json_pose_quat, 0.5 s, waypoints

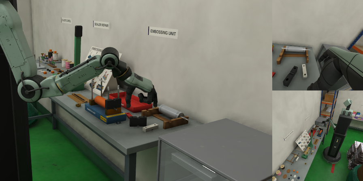R 364 496 145, -21 20 -96, 54 84 6, 66, tips 19 -2 149, 19 114 150, 8 53 89, -13 48 79. Base. Camera 1340 -215 534, -79 55 -26, 56 83 3
{"arm": {"position": [0.364, 0.496, 0.145], "rotation": [0.128, -0.275, -0.951, -0.066], "gripper": 0.066, "thumb": [0.019, -0.002, 0.149], "index": [0.019, 0.114, 0.150], "middle": [0.008, 0.053, 0.089], "ring": [-0.013, 0.048, 0.079]}, "base": [0.000, 0.000, 0.000]}

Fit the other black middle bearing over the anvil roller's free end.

{"arm": {"position": [0.287, 0.537, 0.078], "rotation": [0.209, -0.230, -0.949, -0.050], "thumb": [0.019, -0.003, 0.149], "ring": [-0.013, 0.049, 0.078]}}
